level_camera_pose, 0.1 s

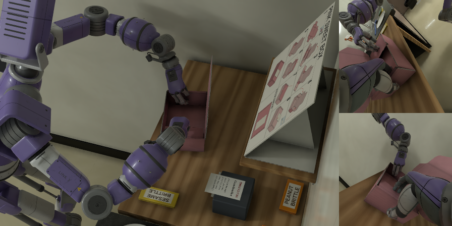R -17 1402 1191, 14 96 25, 14 -27 95, 52, tips 15 13 124, 24 79 125, 7 81 125, -10 40 66. L 3 1430 1416, 45 89 12, 1 -14 99, 3, tips 15 -46 123, 22 -64 124, 5 -64 123, -10 -44 56. Base. Camera 2304, -3 73 68, 100 4 0
R496851548514596525514473595052t500500500i500500500m500500500r500500500 L501858604545589512501486599003t500500500i500500500m500500500r500500500 B500500500

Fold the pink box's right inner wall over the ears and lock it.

R496852549520596517514479597050t500504500i500502500m500503500 L501860605544589513501485599000t507461473i499518493m500515494
